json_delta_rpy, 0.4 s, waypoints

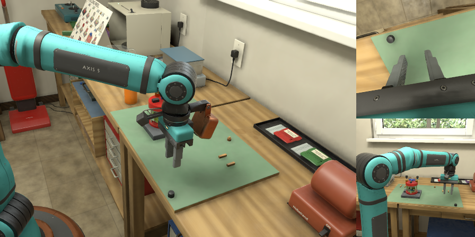R 397 -439 92, 0 1 -100, 33 94 1, 34. Camera -95 -883 621, 64 57 -52, 69 -72 6

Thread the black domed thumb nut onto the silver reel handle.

{"arm": {"position": {"x": -45.5, "y": -43.1, "z": -45.7}, "rotation": {"roll": -0.4, "pitch": 0.1, "yaw": 21.4}}}
